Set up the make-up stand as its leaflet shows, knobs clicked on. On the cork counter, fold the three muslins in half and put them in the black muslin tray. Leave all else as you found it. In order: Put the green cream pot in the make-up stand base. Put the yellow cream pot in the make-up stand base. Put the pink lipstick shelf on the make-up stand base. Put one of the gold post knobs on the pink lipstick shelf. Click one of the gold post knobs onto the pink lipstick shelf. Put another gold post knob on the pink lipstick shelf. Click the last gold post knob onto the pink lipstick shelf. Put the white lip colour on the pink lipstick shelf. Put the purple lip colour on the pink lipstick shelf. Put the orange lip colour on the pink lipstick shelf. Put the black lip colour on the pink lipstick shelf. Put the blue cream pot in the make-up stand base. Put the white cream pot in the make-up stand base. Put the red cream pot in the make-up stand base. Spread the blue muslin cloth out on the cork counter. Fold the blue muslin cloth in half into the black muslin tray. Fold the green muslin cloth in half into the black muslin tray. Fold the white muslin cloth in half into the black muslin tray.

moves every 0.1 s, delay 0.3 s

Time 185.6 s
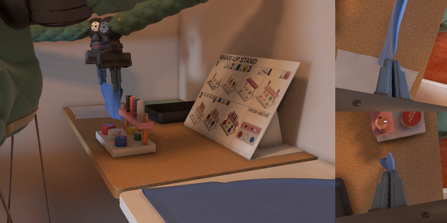C513 R457547572511597477411499455002e552448525 L436547614512597477410500455002e306496606

R522492515500486500500 L504491503500486500500
R523493516500486500500 L505493501500486500500
R523494515500486499500 L506494500500486500500
R522495516500486499500e502499498 L507495499500486500500
R522496515500486500500 L507496498501486500500
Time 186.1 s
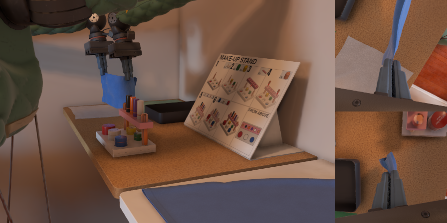C513 R468540581516597480424499435002e554445520 L438539617517596480424500435002e304492606

R522496516501486500500 L508496498501486500500
R522496516501486500500 L509497498500486500500e508500501
R521496516500486499500 L509497497500486499500e508500501
R521497516500486499500 L509497497500486499500e510502501
R520498517500486500500 L510497497500486500500e511503501
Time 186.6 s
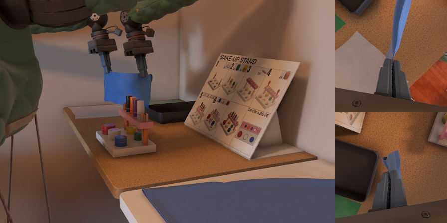C513 R480538590520597486444499417002e557445516 L442538616521597485443500418002e306492606

R520497517501486500500 L512497496500486500500e515500502
R520497517501486500500 L513497495500486500500e515500502
R520498517500486500500 L512498496500486500500
R518498517500486499500e498503506 L512498496500487500500
R518498517500486499500e498502506 L513499495500486499500
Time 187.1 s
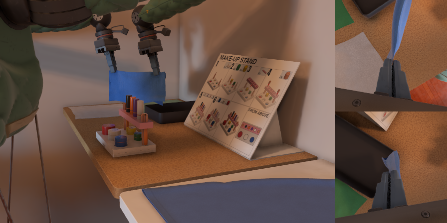C513 R492537600524597491467500406002e558446513 L449537615524597491467500406002e309490607

R517498517501486500500e498502505 L514499495501486499500
R517498517501486500500 L515499494500486500500
R516498516500486500500 L516498495500487500500
R516498517500486500500 L516498495500486500500
R514499516501488500500 L514499496500487500500
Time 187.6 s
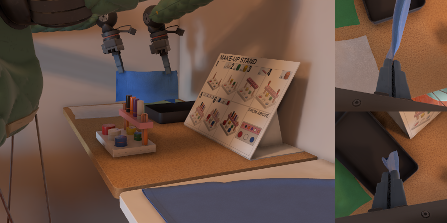C513 R502537609525597498492500400002e559446512 L456537613526596498492500400002e315489608

R512498514501489500500 L514498495500489500500
R509498510500491499500 L510498496501491500500
R506498507500493499500 L507498496501494500500
L503498498500497499500
hold
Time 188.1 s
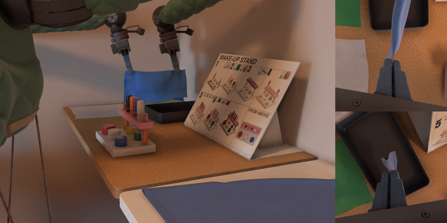C513 R511537618525597504515500401002e560448511 L465537611526597504515500401002e324489608

R499498499
hold
hold
hold
hold
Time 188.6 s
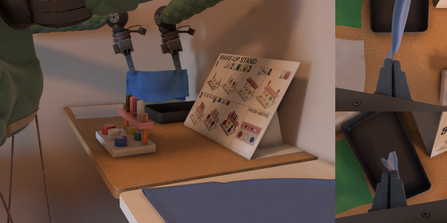C513 R512537620525597505520500402002e560448512 L467537611526596505519500402002e326489608

hold
hold
hold
hold
hold
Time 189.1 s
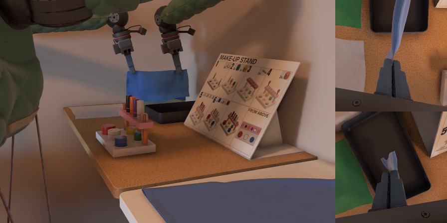C513 R512537619525597505519500402002e560448511 L467537611526596505519500402002e326489608

R503498500498498500500 L504498497498499500500
R509498500497497500500 L510498495497497500500
R515499500495496499500 L517499494495496499500
R519499499493495498500 L521499492493495498500
R520498500493495498500e495500509 L523499491493495498500
R520498499493495498500e494501511 L522499492493495498500
R520498499493495497500e494501511 L522498491493495497500
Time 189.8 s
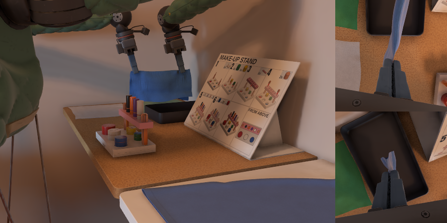C513 R516537620525597501523495403002e560449511 L471537609526596501522495403002e330490608

R520498499493495497500 L523499491493494497500
R520498500493495497500 L523499492493495497500e525511495
R520499500493495497500 L523500492493495497500e524510495
R520500499493495497500 L522500493494495497500
R520500499494495497500 L522501492494495497500
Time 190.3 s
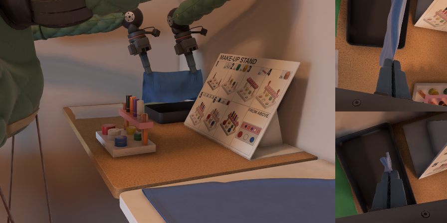C513 R528537620530595491531481407002e559447513 L484537605530595491531481407002e341495606

R519503498494496497500 L521503492494496497500
R516508498495497497500 L518508493495497498500
R512515498496498498500 L514515494496498498500
R508519498498499499500 L508519497
R503519498499499499500 L503520498
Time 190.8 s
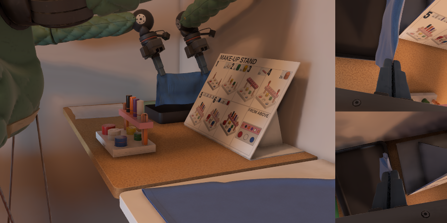C513 R539539620535592482538469413002e558448515 L497539602536592482538469413002e351500604

R501516498 L501517498500500499500
R499513498e498520509 L500513498e507509496
R499509498e500523507 L499509498
L499503499
hold
